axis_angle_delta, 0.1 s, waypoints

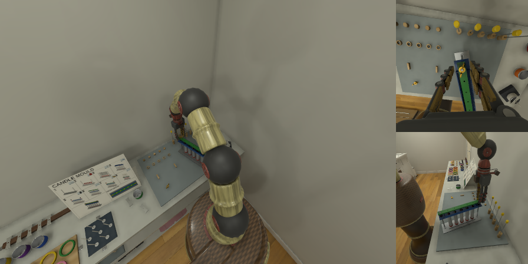R 668 -148 222, 0 0 -100, 18 -98 0, 45. Base. Camera 43 143 1057, 52 -39 -76, -60 -80 0

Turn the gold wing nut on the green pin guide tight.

position: 0.0 0.1 0.1; rotation: 0.00 0.00 1.00 15.6
base: 0.0 0.0 0.0
